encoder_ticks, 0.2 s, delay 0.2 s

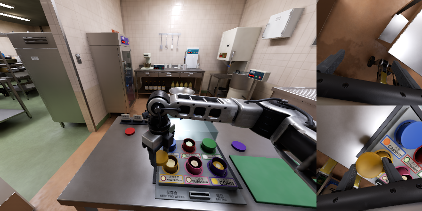R joints 90 20 -85 102 -88 96 36, 390 -30 96, -3 -2 -100, 71 -70 -1, 59. L joints 111 94 -79 118 -81 112 41, 307 428 219, 14 4 -99, 26 -96 -1, 110. Torso joints 377. Base. Camera 131 -6 430, 89 -6 -45, -7 -100 0
3068,2278,1079,3210,1050,3142,2463,59,3307,3115,1151,3393,1123,3327,2510,110,377,0,0,2048

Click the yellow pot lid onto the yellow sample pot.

3077,2347,1084,3228,1072,3172,2415,51,3307,3115,1151,3394,1123,3328,2510,110,377,0,0,2048
